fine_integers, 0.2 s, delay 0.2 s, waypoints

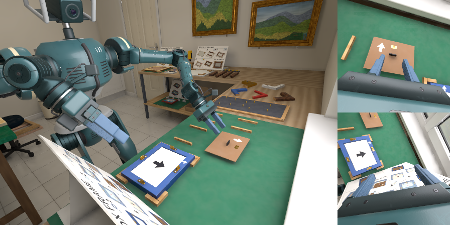R 521 -186 283, 47 41 -78, 88 -22 42, 110. L 582 266 96, 70 -1 -71, 0 -100 1, 49. Base. Camera 853 -366 496, -60 68 -42, 78 62 -9
52130,-18572,28292,22116,19590,10369,10987,58228,26598,9593,29027,-14,11849,4869,0,0,0

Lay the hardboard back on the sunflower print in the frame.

52150,-18570,28305,22118,19592,10371,10987,62034,26767,6773,29025,-16,11850,4869,1,-6,-2
